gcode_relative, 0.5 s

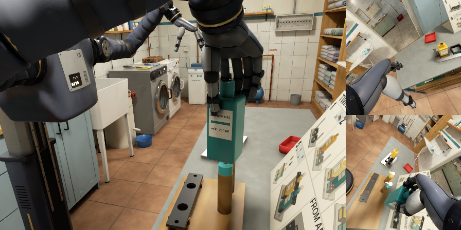R 551 -285 309, 0 0 -100, 36 93 0, 46, tips 16 17 124, 21 78 125, 4 78 125, -13 77 122, -28 74 109. L 417 446 346, 0 0 -100, -100 0 0, 96, tips 15 12 123, 21 -106 124, 4 -106 125, -13 -107 122, -28 -104 102. Base. Camera 543 -687 425, -18 93 -32, 98 17 -5

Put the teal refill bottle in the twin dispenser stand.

T1 G91 G1 X2.8 Y116.6 Z-2.4 A-0.2 B0.0 C-24.5 S30.7
T1 M100 (ring) 0.8 -1.2 -0.6
